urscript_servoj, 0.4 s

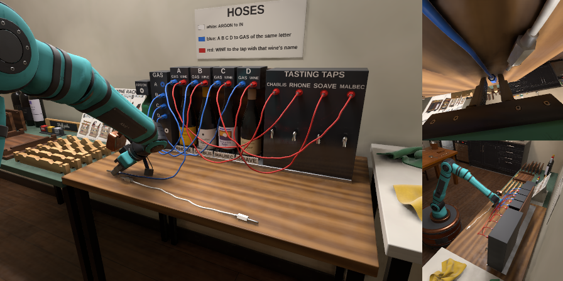R joints -10 20 105 58 63 -115, 763 300 16, -4 76 -64, -100 -6 0, 25. Camera 99 -403 427, 86 41 -32, 42 -91 -3
servoj([-0.1799, 0.3488, 1.8363, 1.0170, 1.1027, -2.0111])
rq_move(198)

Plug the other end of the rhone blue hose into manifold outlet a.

servoj([-0.1804, 0.3493, 1.8377, 1.0172, 1.1006, -2.0090])
rq_move(255)
